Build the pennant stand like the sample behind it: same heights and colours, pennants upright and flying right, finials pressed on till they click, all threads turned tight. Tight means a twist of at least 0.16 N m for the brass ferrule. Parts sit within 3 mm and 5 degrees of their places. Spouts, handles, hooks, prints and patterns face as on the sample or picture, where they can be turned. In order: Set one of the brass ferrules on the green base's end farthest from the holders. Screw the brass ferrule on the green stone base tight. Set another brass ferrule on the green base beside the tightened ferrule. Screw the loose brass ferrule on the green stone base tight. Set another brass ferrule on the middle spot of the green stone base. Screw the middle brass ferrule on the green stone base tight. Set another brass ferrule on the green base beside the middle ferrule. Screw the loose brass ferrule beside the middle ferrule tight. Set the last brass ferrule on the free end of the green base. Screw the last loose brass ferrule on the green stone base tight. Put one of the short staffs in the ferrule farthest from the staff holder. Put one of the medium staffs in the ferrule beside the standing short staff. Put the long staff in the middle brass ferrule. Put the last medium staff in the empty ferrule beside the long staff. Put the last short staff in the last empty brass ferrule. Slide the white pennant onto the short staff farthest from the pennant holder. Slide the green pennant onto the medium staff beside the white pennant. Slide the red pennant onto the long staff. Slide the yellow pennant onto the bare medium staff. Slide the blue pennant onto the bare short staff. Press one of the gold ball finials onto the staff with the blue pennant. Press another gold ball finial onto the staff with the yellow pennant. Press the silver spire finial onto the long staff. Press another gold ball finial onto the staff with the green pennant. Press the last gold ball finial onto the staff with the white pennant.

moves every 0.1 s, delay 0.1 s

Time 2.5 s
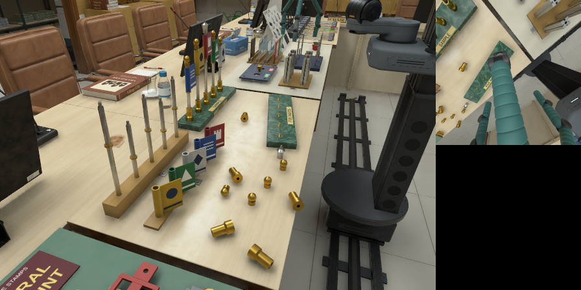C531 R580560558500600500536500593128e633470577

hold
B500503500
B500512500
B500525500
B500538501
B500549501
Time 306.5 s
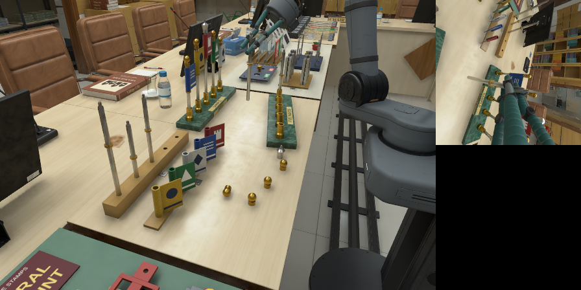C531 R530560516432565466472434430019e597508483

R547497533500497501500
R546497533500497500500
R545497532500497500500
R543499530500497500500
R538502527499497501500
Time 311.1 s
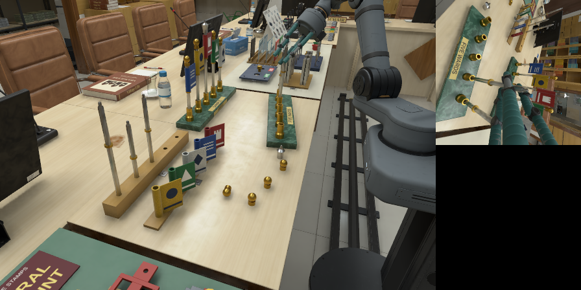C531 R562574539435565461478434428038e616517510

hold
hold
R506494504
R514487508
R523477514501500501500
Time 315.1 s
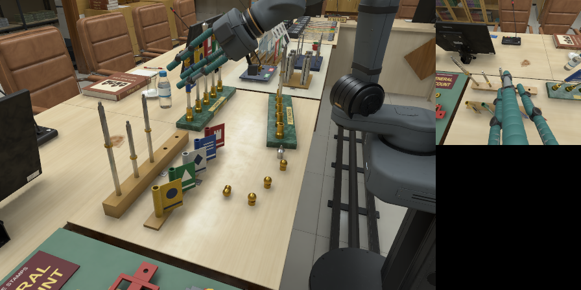C531 R477559434420559515474444579042e593503441

R472509458533482495500
R472509459534482494500
R472509459534483494500
R473509459533483494500
R474509460532483493500
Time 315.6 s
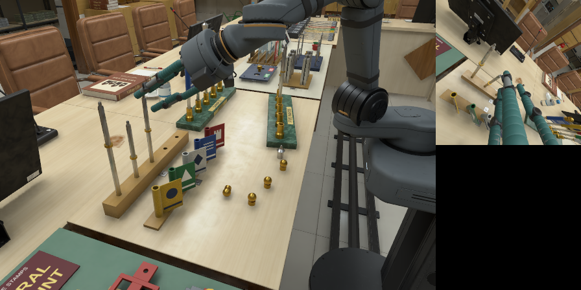C531 R461564409421555525446417513042e569508417

R475509463530484492500
R480507470524488494500
R486505479517492496500
R492502489509495498500
R497500496504498499500
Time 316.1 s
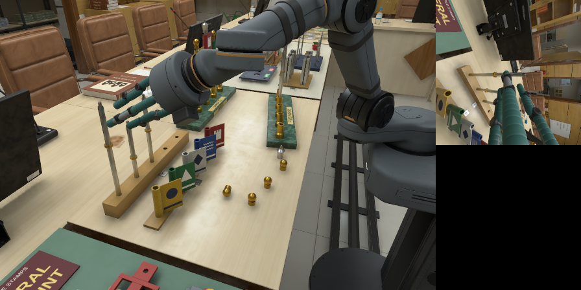C531 R451568395421553531439427471042e558515403

R499500500
hold
hold
R500500500
hold
R497502502
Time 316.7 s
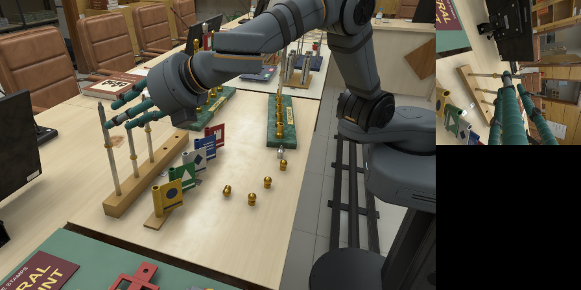C531 R451568395421553531439427470042e558515402

R492505504
R486510508499499501500
R481513509
R481513508
R484510506
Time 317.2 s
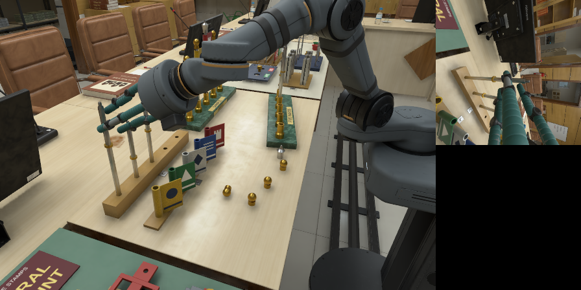C531 R445572398421553530440426470042e554518403

R488508504
R492505504
R496503502
hold
hold
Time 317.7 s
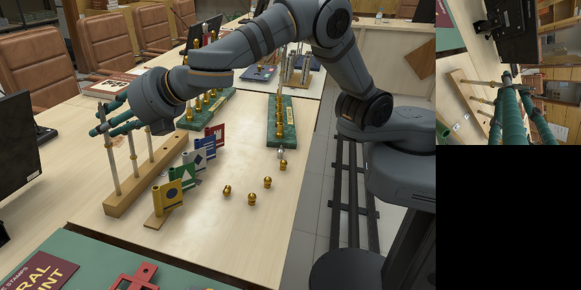C531 R440575400420553530440426470042e549521404

R500500500500500500473
hold
R500500500
hold
hold
hold
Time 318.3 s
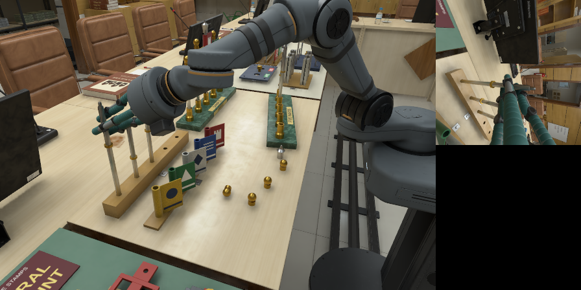C531 R440575400420553530440426470020e549521404

hold
R500500500500500500494
hold
hold
hold
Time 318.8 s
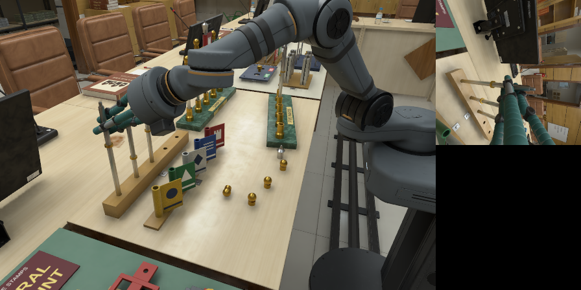C531 R440575400421553530440426470019e549521404

hold
R499490500
R500478500
R501463500
R503455503500501500500
R514463514497506498500
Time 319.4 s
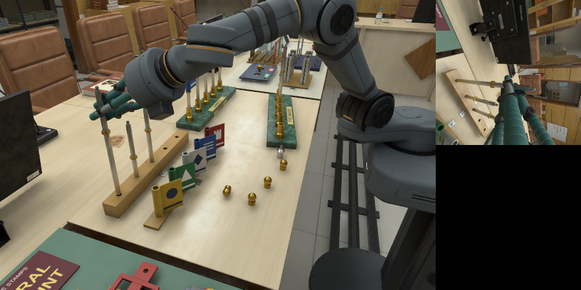C531 R440564400421553530439426470019e551520404

R525476526494512496500
R533485536494515495500
R536490538493517494500
R538492539493518494500
R538493539494519494500
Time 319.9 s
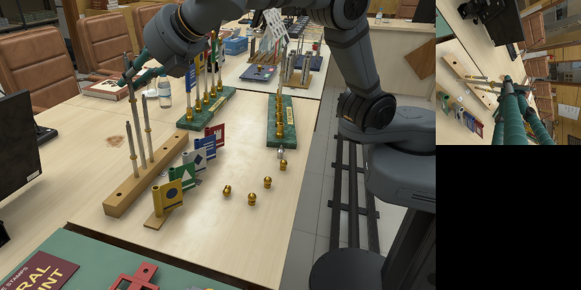C531 R455553415434563540429430493019e557514408

R539494540495519494500
R539495540495519495500
R539496540496520495500
R539498540497520495500
R539500539497520495500
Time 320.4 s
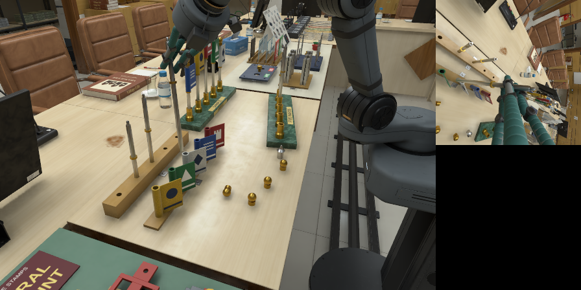C531 R478550437458574553426438527019e564509415

R539500541498520495500
R539500541498521496500
R540501541499521496500
R540501540500520496500
R540501540501520496500
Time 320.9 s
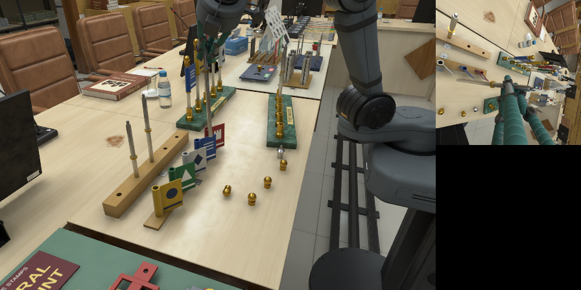C531 R497550456481578559435445552019e567508420

R540501540501521496500
R540501541502521496500
R540500541503521497500
R540500540504520497500
R540499540504520497500
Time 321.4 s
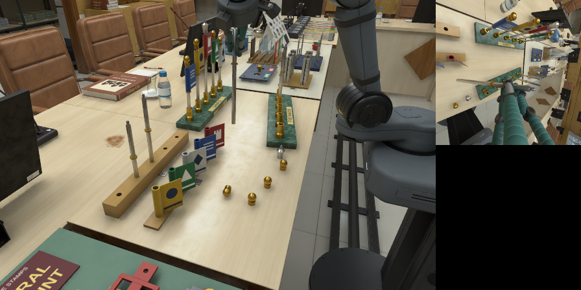C531 R517551476507577563455446571019e569507427

R540500540505520496500
R540500540505520496500
R540500539506519496500
R540499539507519497500
R539499538508519497500
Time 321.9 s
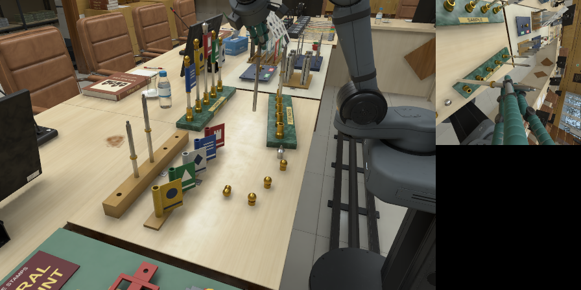C531 R541551498537569562480441578019e570507437

R539499537508518496500
R538499537508517496500
R536501535508516496500
R531504530508515497500
R519510519507512497500
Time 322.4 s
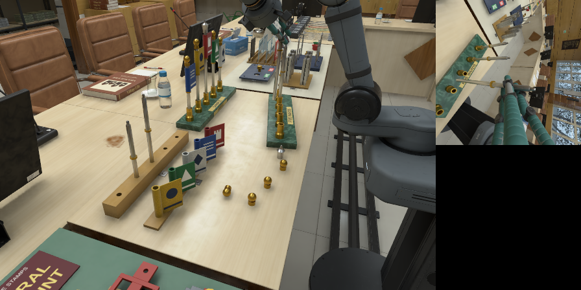C531 R560551517560558556500430572019e568508448

R509513508505508498500
R502510501503504499500
R500505499
R500502499500500500500
hold
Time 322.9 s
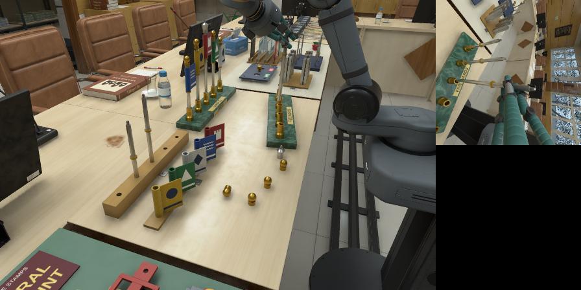C531 R563556519565554553504427568019e565510451

hold
R500500499
R500501499
R501503498501500500500
R501504498501500499500
R501503498
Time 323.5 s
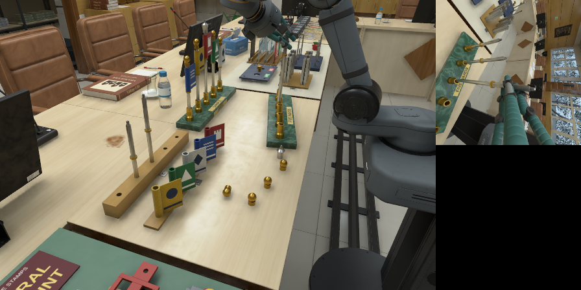C531 R563556519565553554504426568019e565510451

R501503498
R501504498
R501505499
R500505500
R500505500
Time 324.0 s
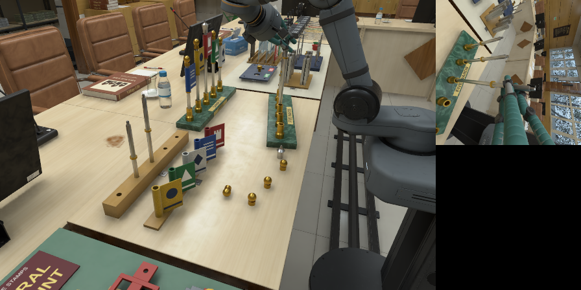C531 R563559518566552554504426567019e565510450

R500505500
R500505500
R500505500
R500505500
R500505500
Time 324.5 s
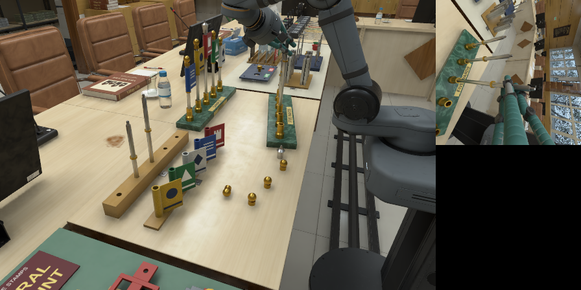C531 R563561518566552554503426568019e565510450

R500505500
R499505500
R499505500
R500505500
R500505500
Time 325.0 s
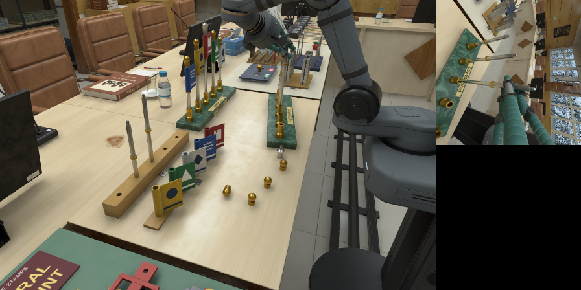C531 R563564518566552554503426568019e564511451

R500505500
R500505500
R500505500
R500505500
R500504500
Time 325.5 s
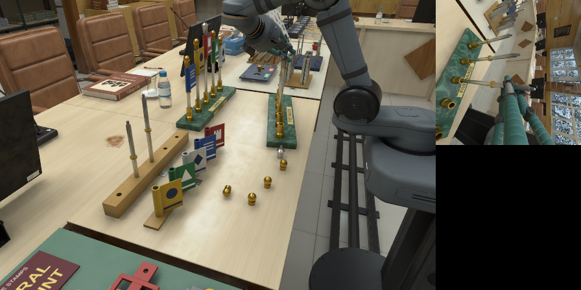C531 R563567518566552554503426567019e564511451

R500500500
hold
hold
R500500500
hold
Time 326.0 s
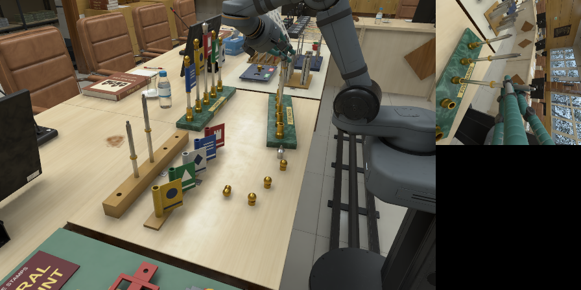C531 R564567518566552554504426567019e564511451

hold
R500500500500500500519
hold
hold
hold
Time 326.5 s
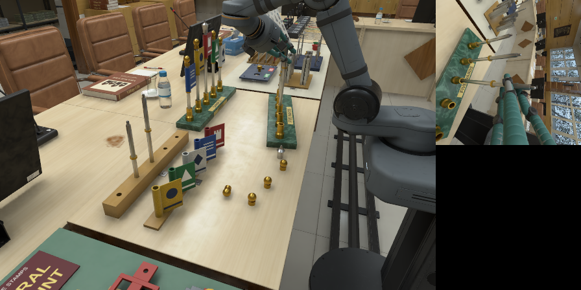C531 R564567518566552554503426567035e564511451

hold
hold
hold
hold
hold
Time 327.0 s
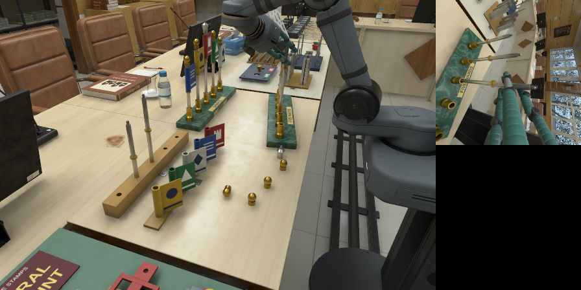C531 R564567518566552554504426567038e564511451

hold
hold
hold
hold
hold
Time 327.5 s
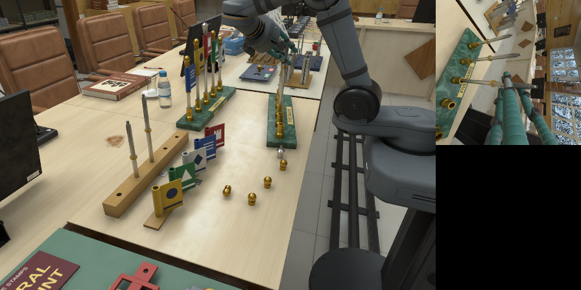C531 R564567518566552554504426567038e564511451

hold
hold
hold
hold
R493495495
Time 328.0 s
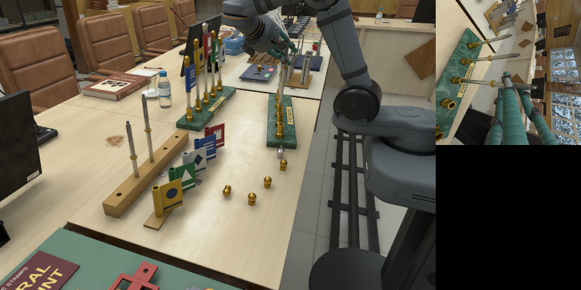C531 R564567518566552554504426567038e564511451

R486490489500500500504
R476484480500499500500
R469483473500497500500
R463491468498492501500
R461501465496487502500
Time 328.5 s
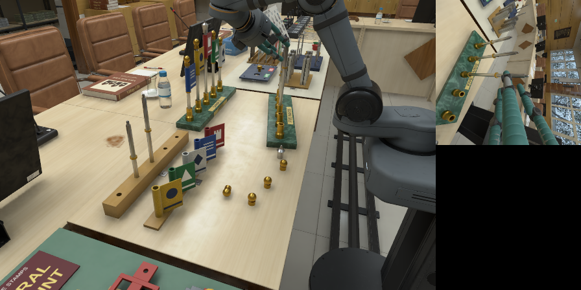C531 R552561509564553556502427568042e560512447

R460506463496483502500
R459508462496482502500
R459509462497482502500
R459509463497483502500
R459509463497482502500
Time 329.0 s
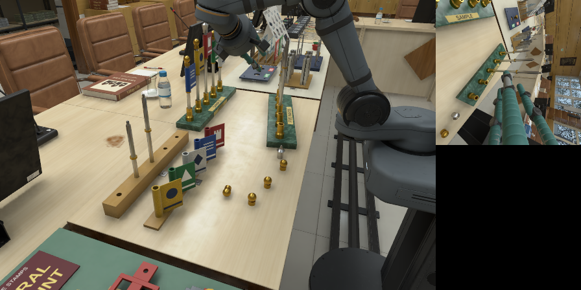C531 R528565487540560569480432570042e556512430

R459509462497482502500
R460508462498482502500
R459508462499482502500
R458508463500481502500
R458509462500481501500
